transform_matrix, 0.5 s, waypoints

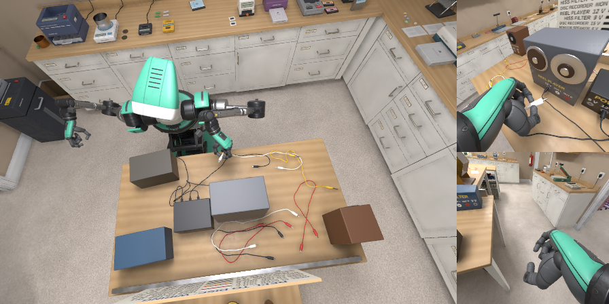R 250 -461 153, 29 39 -87, 82 -58 1, 14, tips 17 26 106, 17 68 108, 7 43 74, -10 40 66, -21 39 59. L 450 278 184, 38 -21 -90, -49 -87 -1, 0, tips 19 -36 106, 19 -58 108, 6 -45 62, -10 -43 56, -22 -42 51. Base. Camera 864 315 1110, -43 0 -90, 11 99 -5
right matrix: 0.499 0.817 0.288 0.250 0.717 -0.576 0.392 -0.461 0.487 0.011 -0.873 0.153; gripper: 0.014; thumb: 0.017 0.026 0.106; index: 0.017 0.068 0.108; middle: 0.007 0.043 0.074; ring: -0.010 0.040 0.066; little: -0.021 0.039 0.059
left matrix: 0.785 -0.491 0.379 0.450 -0.445 -0.871 -0.208 0.278 0.432 -0.005 -0.902 0.184; gripper: 0.000; thumb: 0.019 -0.036 0.106; index: 0.019 -0.058 0.108; middle: 0.006 -0.045 0.062; ring: -0.010 -0.043 0.056; little: -0.022 -0.042 0.051
base: 0.000 0.000 0.000

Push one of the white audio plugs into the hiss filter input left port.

right matrix: 0.499 0.817 0.288 0.251 0.718 -0.576 0.391 -0.459 0.486 0.011 -0.874 0.154; index: 0.018 0.068 0.108; ring: -0.010 0.040 0.065
left matrix: 0.785 -0.491 0.378 0.451 -0.444 -0.871 -0.209 0.279 0.432 -0.004 -0.902 0.183; thumb: 0.021 -0.058 0.090; index: 0.024 -0.035 0.091; middle: 0.007 -0.045 0.062; ring: -0.010 -0.043 0.055; little: -0.022 -0.042 0.050
base: 0.014 -0.101 0.000
